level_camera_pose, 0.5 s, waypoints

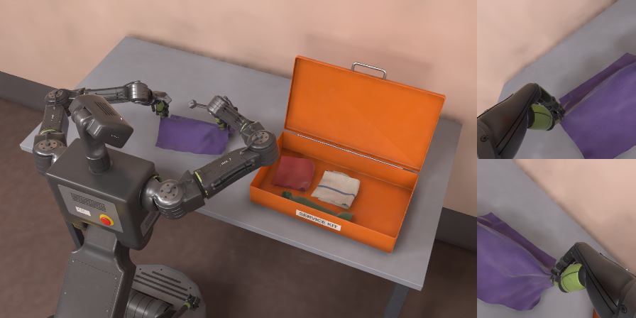R -95 1468 1510, -3 100 1, 24 -1 97, 0, tips 11 36 125, 17 51 125, 4 51 125, -13 48 122, -28 49 110. L -327 1470 1580, 5 100 0, -31 1 -95, 0, tips 16 -41 125, 25 -49 125, 5 -50 126, -12 -47 122, -27 -49 109. Base. Camera 1562, -2 74 67, 100 2 0
R476867627497600501524499597000t500500500i500500500m500500500r500500500l500500500 L418868645505600500469501405000t500500500i500500500m500500500r500500500l500500500 B500500500

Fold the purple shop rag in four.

R475850625497600501526500597000t506527489i502485494m500493497r500499500 L417851644505600499466501406000t501476489i494512495m500508496l500499500
